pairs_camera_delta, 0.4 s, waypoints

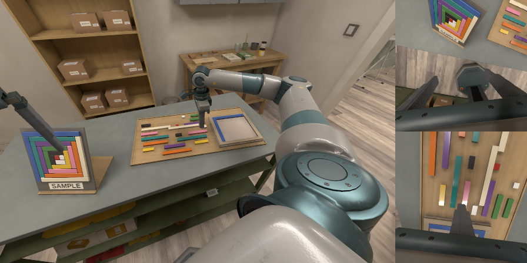R 21 -35 766, 3 71 70, -20 -68 70, 0. L -376 62 305, 0 72 69, 77 -44 46, 128. Base. Head -40 44. Camera 1440, 0 -72 -70

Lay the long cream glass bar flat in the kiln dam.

R: position x=-105 y=-20 z=+45 rotation rx=-0.4 ry=-0.6 rz=+0.6 grip=+23 | L: position x=+0 y=+0 z=+0 rotation rx=+0.1 ry=+0.0 rz=+0.0
